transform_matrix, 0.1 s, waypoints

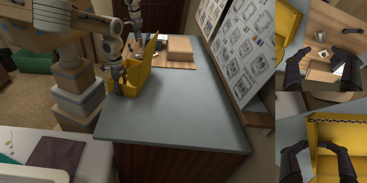R 411 -85 13, 14 1 -99, -9 100 0, 4, tips 0 -24 131, 0 -3 127. L 345 224 120, 9 9 -99, -67 74 1, 57, tips 0 37 146, 0 -37 147. Base. Camera 727 -579 535, -32 67 -67, 90 44 1
right matrix: -0.986 -0.088 0.139 0.411 -0.088 0.996 0.009 -0.085 -0.139 -0.003 -0.990 0.013; gripper: 0.004; thumb: 0.000 -0.024 0.131; index: 0.000 -0.003 0.127
left matrix: -0.734 -0.672 0.095 0.345 -0.666 0.740 0.093 0.224 -0.133 0.005 -0.991 0.120; gripper: 0.057; thumb: 0.000 0.037 0.146; index: 0.000 -0.037 0.147
base: 0.000 0.000 0.000

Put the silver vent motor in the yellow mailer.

right matrix: -0.986 -0.089 0.140 0.410 -0.088 0.996 0.010 -0.085 -0.140 -0.002 -0.990 0.011; gripper: 0.000; thumb: 0.000 -0.008 0.124; index: 0.000 -0.024 0.104
left matrix: -0.735 -0.672 0.096 0.345 -0.665 0.741 0.092 0.224 -0.133 0.004 -0.991 0.119
